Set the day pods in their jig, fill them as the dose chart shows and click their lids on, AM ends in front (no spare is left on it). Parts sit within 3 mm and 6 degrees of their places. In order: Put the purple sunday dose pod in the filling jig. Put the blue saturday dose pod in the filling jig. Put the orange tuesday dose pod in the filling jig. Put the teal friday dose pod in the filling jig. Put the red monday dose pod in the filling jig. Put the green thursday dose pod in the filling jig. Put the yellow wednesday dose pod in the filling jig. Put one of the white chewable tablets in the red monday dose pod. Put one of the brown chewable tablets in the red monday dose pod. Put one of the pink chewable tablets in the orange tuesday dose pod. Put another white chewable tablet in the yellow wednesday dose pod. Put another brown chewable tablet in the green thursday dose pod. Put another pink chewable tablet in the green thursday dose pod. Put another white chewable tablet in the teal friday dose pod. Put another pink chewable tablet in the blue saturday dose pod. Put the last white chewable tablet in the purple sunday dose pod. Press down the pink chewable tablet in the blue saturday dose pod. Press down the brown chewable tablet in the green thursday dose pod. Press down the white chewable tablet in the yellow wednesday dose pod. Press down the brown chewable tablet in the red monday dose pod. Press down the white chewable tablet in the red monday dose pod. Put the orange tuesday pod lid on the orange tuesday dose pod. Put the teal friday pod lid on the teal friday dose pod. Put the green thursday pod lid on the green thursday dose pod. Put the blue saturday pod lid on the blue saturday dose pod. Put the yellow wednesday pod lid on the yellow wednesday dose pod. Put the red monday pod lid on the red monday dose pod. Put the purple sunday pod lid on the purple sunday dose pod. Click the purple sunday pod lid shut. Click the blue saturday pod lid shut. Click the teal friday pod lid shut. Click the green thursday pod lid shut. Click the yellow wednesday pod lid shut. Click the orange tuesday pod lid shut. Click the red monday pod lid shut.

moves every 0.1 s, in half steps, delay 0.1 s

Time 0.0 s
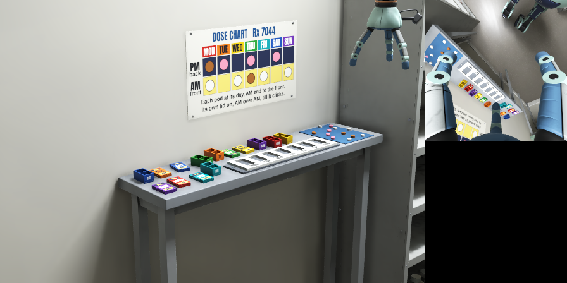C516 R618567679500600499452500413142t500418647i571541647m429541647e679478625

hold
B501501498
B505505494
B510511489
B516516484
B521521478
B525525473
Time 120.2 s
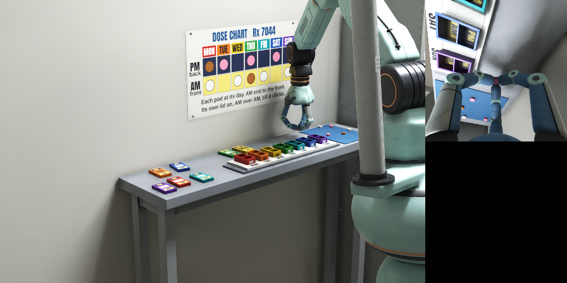C516 R564631736500600500451500587008t500488632i510506632m489506632e584510675

R428500441
R432500441
R440500440
R456500437
R476500434
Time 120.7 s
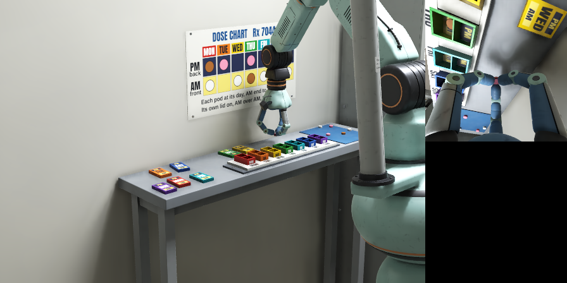C516 R546631720501600500451500587008t500488632i510506632m489506632e577506667

R496500434
R514500437
R524500447
R525500462
R520502477
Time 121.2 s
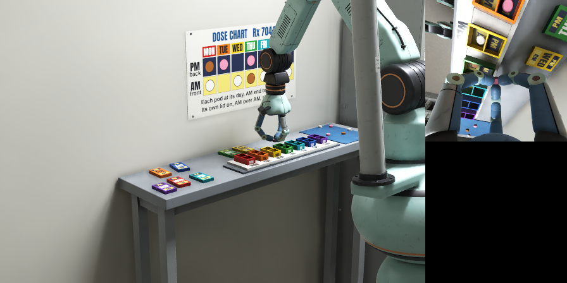C516 R547631704500600501451499587008t500488632i510506632m489506632e578500660

R511506491
R504510496
R502512498
Ri493495495
R500502500
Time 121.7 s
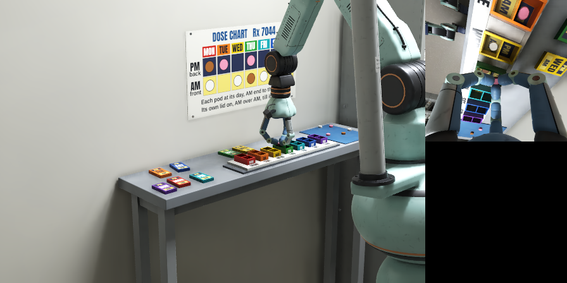C516 R549633702500600500451500587008t500488632i510506633m489506632e578500660

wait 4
Rt500503498i496497497m503498498
Rt500500499i499500500m501500500
Rt500498500i502501500m498501500
Rt500495500i504502500m496502500
Rt500493501i507504500m494504500
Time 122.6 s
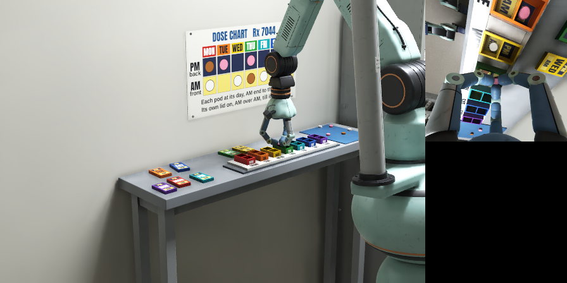C516 R549633702500600500451500587010t500487632i511506633m489506632e578500660

Rt500494500m495503500
Ri503502500
hold
R504494504
R509484511500498500500
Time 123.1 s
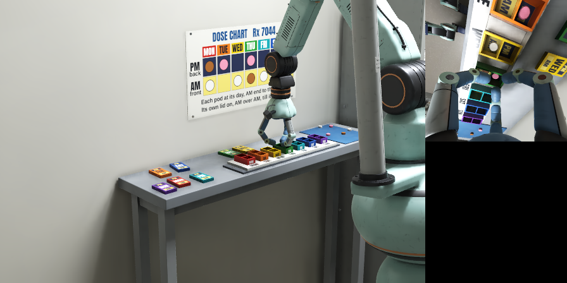C516 R549633702500600500451500587023t500481632i517510633m483509632e579500660

R524482524500496500500
R544490539500492500500
R558498556500488500500
R571500571500486500500
R579502575500486500500
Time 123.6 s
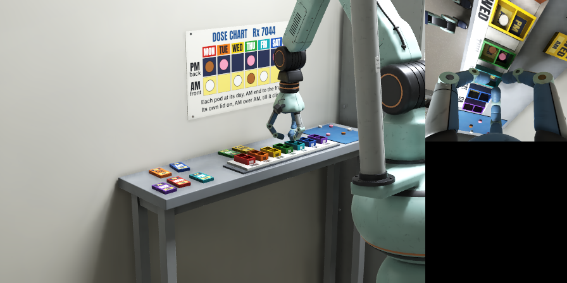C516 R560630712500600500445500583023t500480632i517510633m483510632e585500665

R583500578500486498500
R581500578500484498500
R581500580502484498500
R579502575502486498500
R581500578502486498500
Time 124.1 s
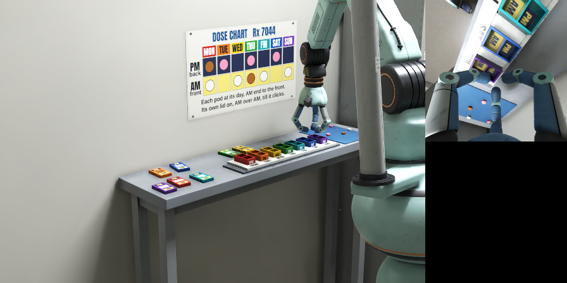C516 R582630733500600500433500574023t500480632i517510633m483510632e595506675

R579500575500486500500
R581500578500484500500
R579500575502484498500
R577500573502486498500
R570502565502488498500
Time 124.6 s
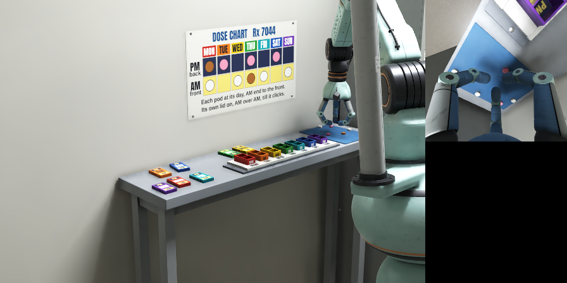C516 R604630753500600500423500564023t500480632i517510633m483510632e606516686

R558506556500490500500
R540510539500492500500
R519516519
R508514507
R502508502
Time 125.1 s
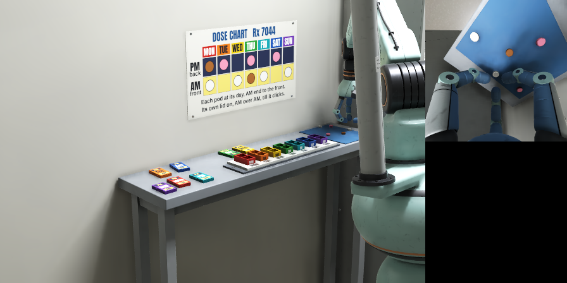C516 R615633764499600499419500559023t500480632i517510633m483510632e611524692

hold
hold
hold
R498512500502500498500
R498526502
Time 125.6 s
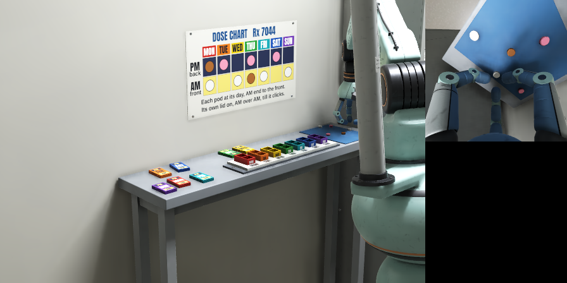C516 R615634764500600500419500559023t500480632i517510633m483510632e611524692

R500530500
R500524500
R500512500
R500504500
hold
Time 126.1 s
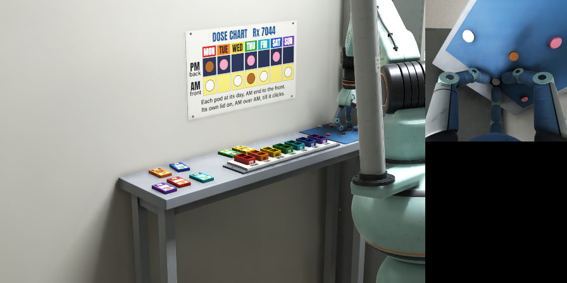C516 R615639765500600501419500559023t500480632i517510633m483510632e611527693

Rt500505500i496497500m504498500
hold
Ri496497500m504498500
Rt500504500i495498500m504498500
Rt500504500i495498500m504498500
Ri495498500m504498500
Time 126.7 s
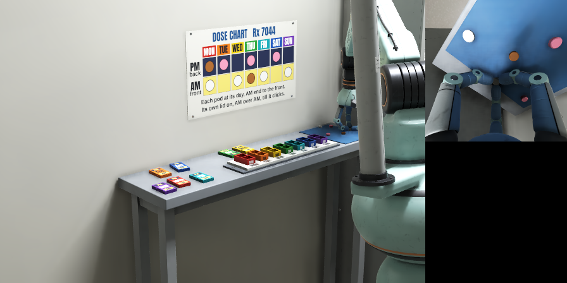C516 R615639765500600501419500559010t500487632i511506633m488507633e611527693

Rt500504500i498499500m500500501
Rt500501499i497498497m502499498
Rt500502497i495497495m505497496
Rt500502498
R500494500
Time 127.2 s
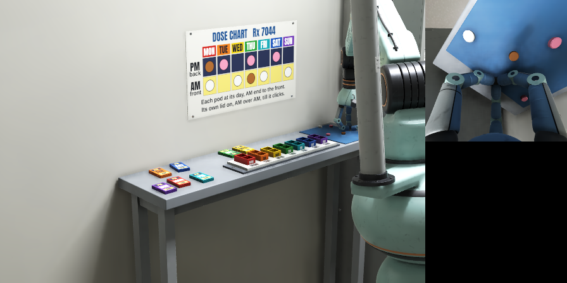C516 R615639765500600501419500559009t500488632i510505632m489506632e611527693

R500482500t500503498
R492468501t500504497i494497496m506497496
R478460503500502500500
R456464505500504500500
R430482503500508500500m507496496
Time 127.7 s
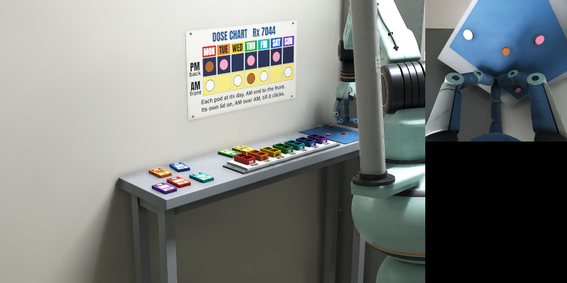C516 R610631765500600501420500560008t500488632i510505632m489506632e608523691

R410496490500512500500i493497496m507496495
R408500466500516500500
R407498446500516500500t500505497
R412498434500516502500
R413500428500518502500
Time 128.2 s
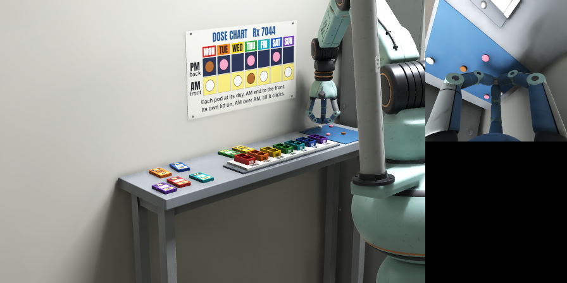C516 R586631755501600501429500570008t500488632i510505633m489506632e596517685

R415500428500518502500
R414500430498518502500
R416500430498518500500
R419500428498518500500
R421500427500518502500
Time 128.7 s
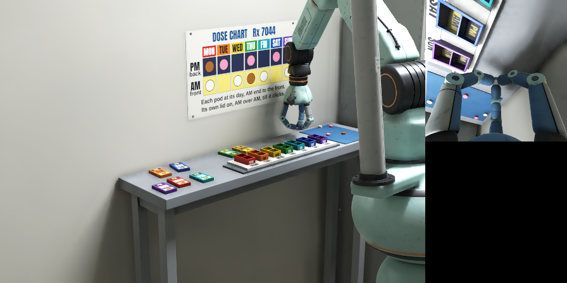C516 R563631736501600500442500582008t500488632i510505633m489506632e585510675

R439500426500514502500
R465500422498512502500
R495498424498508500500
R523500423500504500500
R539500432500502500500
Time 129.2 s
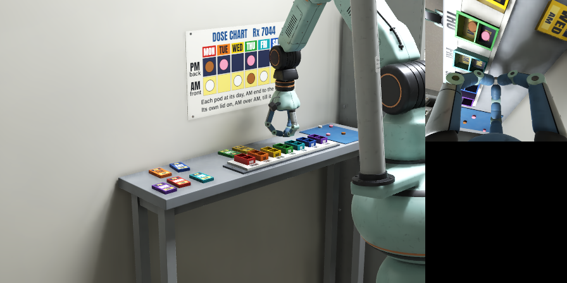C516 R556631715501600501451500587008t500488632i510505633m489506632e582502665

R542500443
R533502460
R520506477498500500500
R509508491
R502510496
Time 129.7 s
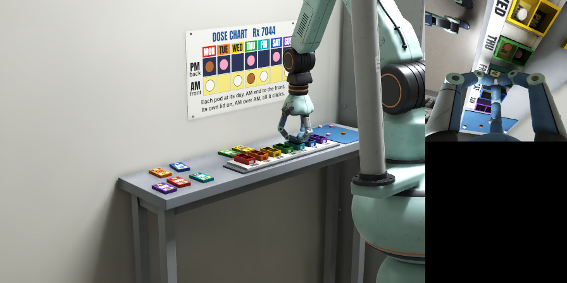C516 R563632706501600501451500587008t500488632i510505633m489506632e585498661

R500510498
hold
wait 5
R498500500t500503497i495498496m505497496
Rt500501499i498499499m502499499
Rt500499500i501501500m499501500
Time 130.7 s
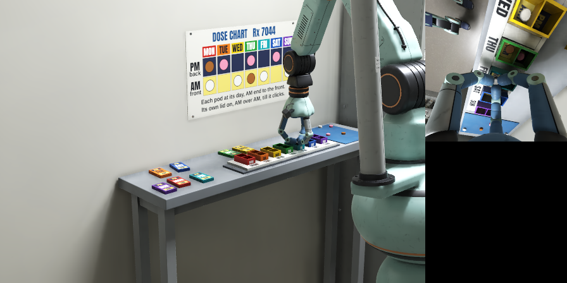C516 R563633705501600500451500587008t500488632i510505633m489506632e584498662

Rt500497500i503502500m497502500
Rt500494500i505503500m495503500
Rt500494500i507504500m495503500
Ri505503500
hold
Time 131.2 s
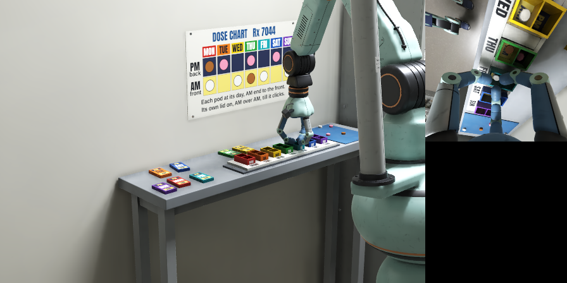C516 R563633705501600500451500587020t500482632i515509633m484509632e584498662

R502500502
R505490508
R511482517
R526484538
R540494559
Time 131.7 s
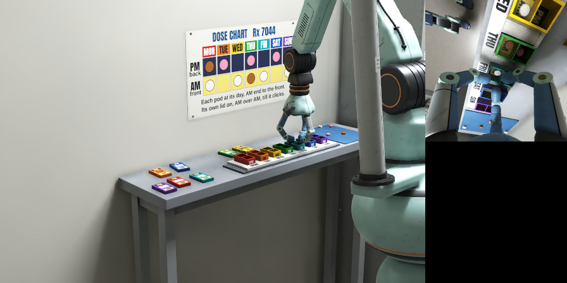C516 R565631708501600500451500587023t500481632i517510633m483510632e587498662

R551500576
R558500586
R562500590
R564500592
R564500592500500500500
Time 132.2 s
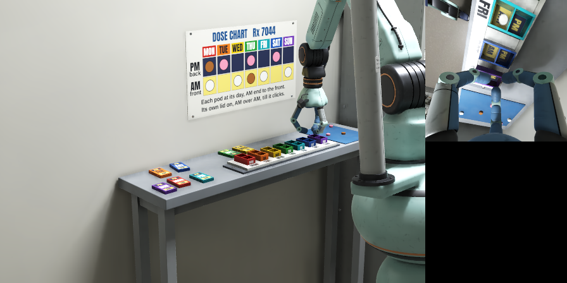C516 R580630730500600500451500587023t500481632i517510633m483510632e594505674

R560502588
R549504573
R538508557
R524512534
R511516517
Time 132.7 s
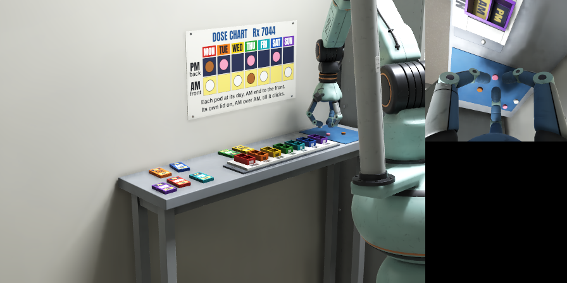C516 R594631749500600499451501587023t500481632i517510633m483510632e600514684

R504510506
hold
hold
R500514498502502500500
R500528496
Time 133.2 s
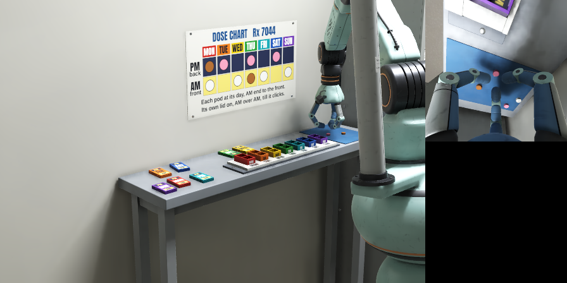C516 R595633751500600500451500587023t500481632i517510633m483510632e600515684

R498530496
R498524498
R500514500
hold
R500500500
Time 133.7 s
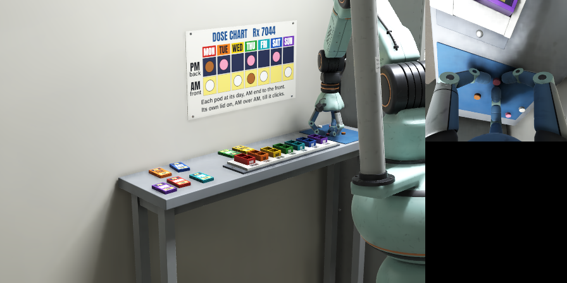C516 R594639750500600500452500588023t500481632i517510633m483510632e600518687

Rt500505501i496497500m504498500
hold
Rt500505500i496498500m504498500
Rt500504500i495498500m504498500
Rt500504500i495498500m504498500
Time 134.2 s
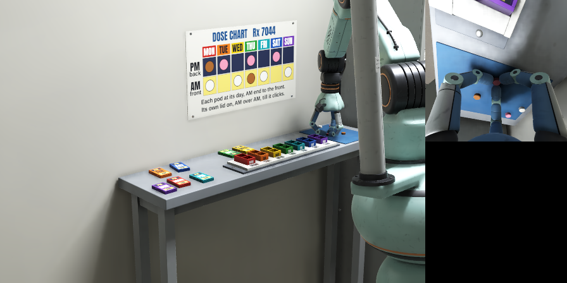C516 R594639750500600500452500588013t500486633i513507633m487508632e600518686

Rt500504500i496497500m504497500
Rt500500499i499499499m501499499
Rt500502498i496498497m503498497
R500500500t500503497i495497496m505497496
R500488500m504498497
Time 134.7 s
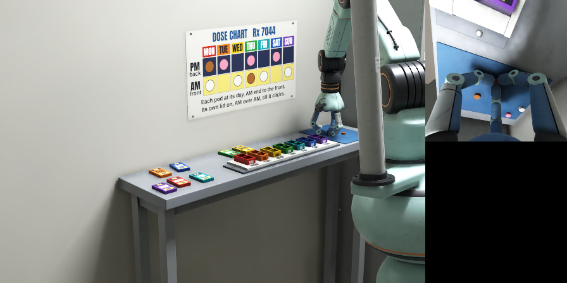C516 R594639750500600501452500588009t500488632i510506632m489506632e600518686

R498474500
R486464503i495497497m505498497
R468462504t500504497i495497496m505497496
R442474500i494497495m506497496
R420490491
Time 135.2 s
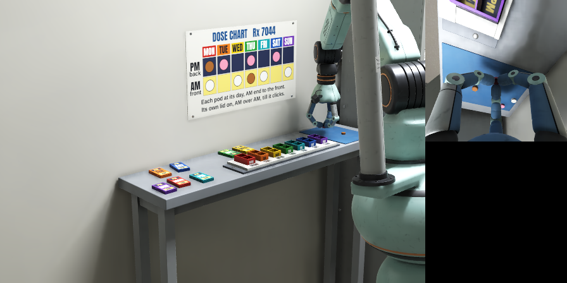C516 R587631751500600501452499588008t500488632i510506632m489506632e597514683

R410500468
R413500446
R422500431
R437500424
R465500422
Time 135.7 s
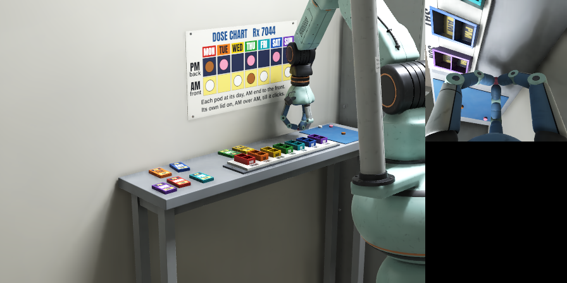C516 R566631736501600501452500588008t500488632i510506632m489506632e586510676

R493500421
R517498431498500502500
R528500444
R524504464
R513508483
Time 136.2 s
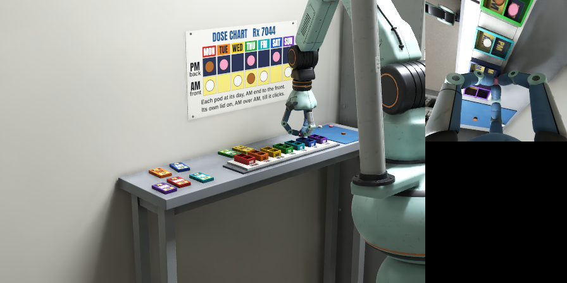C516 R569631719500600501452499588008t500488632i510506632m489506632e588502668

R506510494
R502510498
R500506500
hold
hold
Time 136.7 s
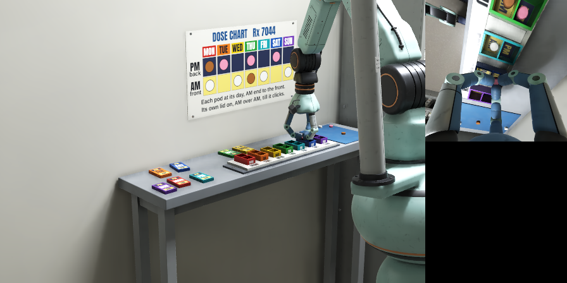C516 R569633719500600500452500588008t500488632i510506632m489506632e587502668

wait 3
R498500498t500503498i495497497m505497497
Rt500501499i498499499m502499499
R498500500t500499500i501501500m499501500
Rt500497500i503502500m497502500
Rt500494500i505503500m495503500
Rt500493500i506503500m495503500
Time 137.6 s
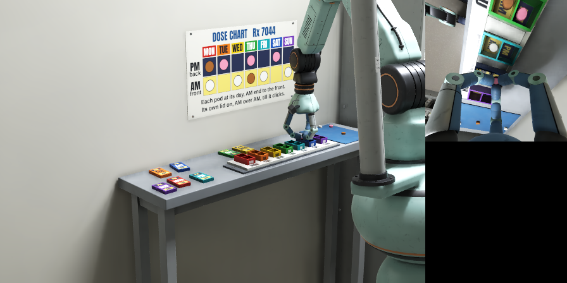C516 R569633718500600500452500588012t500486632i512507632m488507632e587502668

hold
hold
R502498500
R508490505
R515482509m500500501
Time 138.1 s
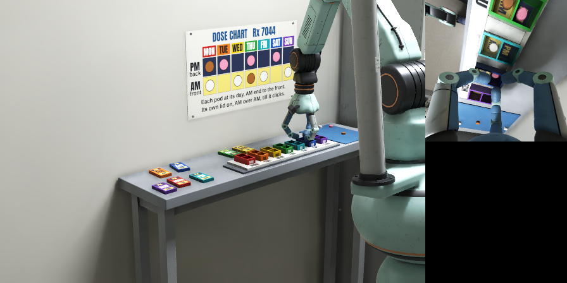C516 R569633719500600500452500588023t500480632i517509632m483510632e588502668

R535484518
R554492528
R572498539
R583500546
R591500548
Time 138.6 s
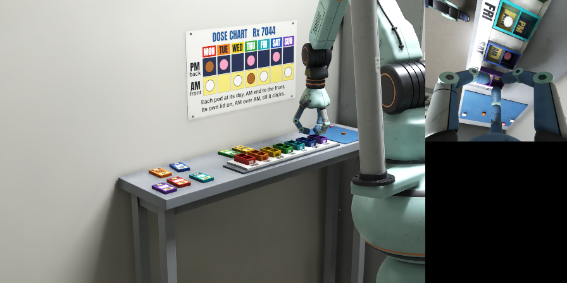C516 R583630726499600500452500588023t500480632i517509632m483510633e595502671

R591500548
R593502548
R591502546
R589500546
R585500544
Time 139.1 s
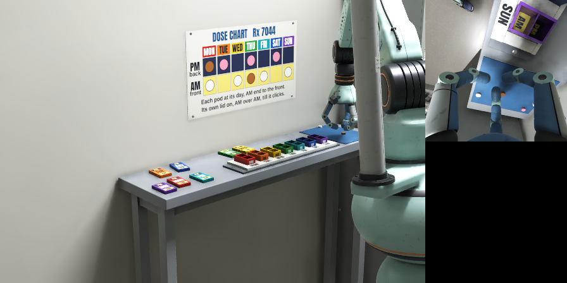C516 R608630738499600500452500588023t500480632i517509632m483510633e607507678

R570504537
R550510527
R529514516
R514514507
R506508502
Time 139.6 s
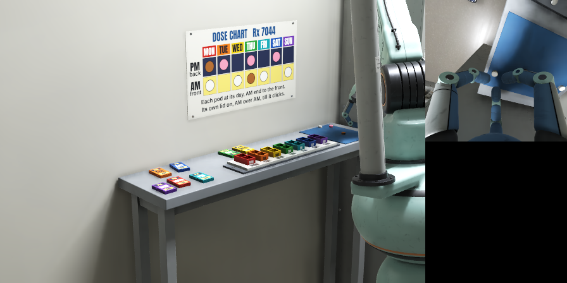C516 R622633746499600500452500588023t500480632i517509632m483510633e613512683

R502504500500498498500
hold
R498500500
hold
hold
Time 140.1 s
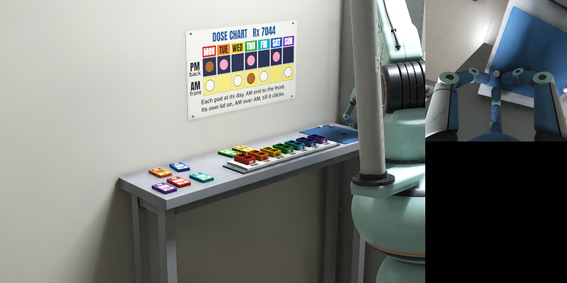C516 R622633746500600500451500587023t500480632i517509632m483510633e613512683

R500514498502502500500
R498526496
R498530498
R500522500
R500514500
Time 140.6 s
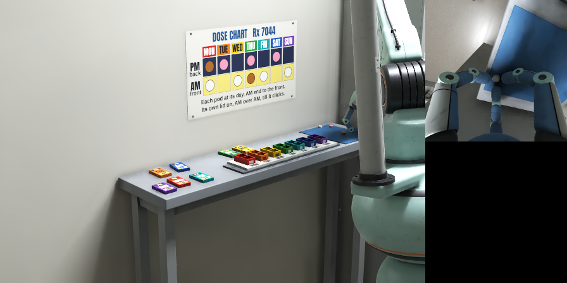C516 R622638746500600501452499588023t500480632i517509632m483510633e613514685

hold
hold
Rt500505501i496498501m505497500
hold
Ri496498500
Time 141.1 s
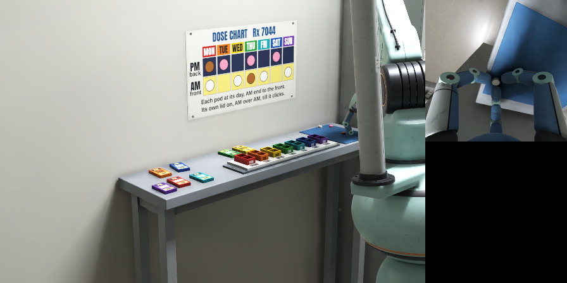C516 R622639746500600501452499588017t500484633i515508633m486508633e613515685

Rt500505500i495497500m505497500
Rt500505500i495497500m505497500
Ri495497500m505497500
Rt500501499i498499498m502499498
Rt500503496i495497495m505497495
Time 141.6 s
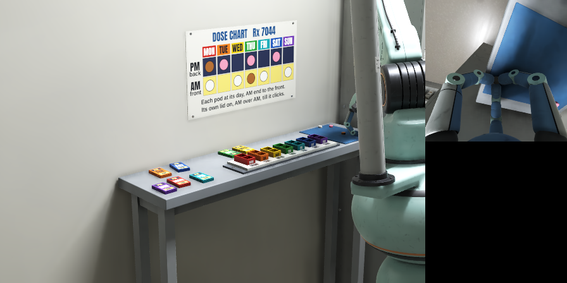C516 R622639746500600501452499588009t500487634i511506634m490506634e613514685

R500500500
R500486500t500503498
R498470498t500503498
R490462493t500504498i494497496m506497496
R479464487t500504497m506497495
R458478473t500505497i493496495m507496495
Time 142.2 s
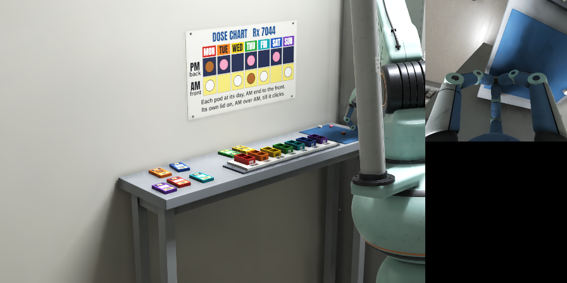C516 R620633745500600501452499588008t500487632i511506633m490505633e612510681

R436490462
R423498453
R415500448
R412500444
R413500446
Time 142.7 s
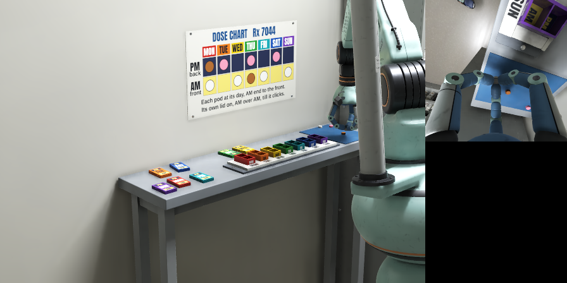C516 R601631733500600501452499588008t500487632i511506632m490505633e601503674

R421500451
R433500457
R456502471
R473506482
R488510493
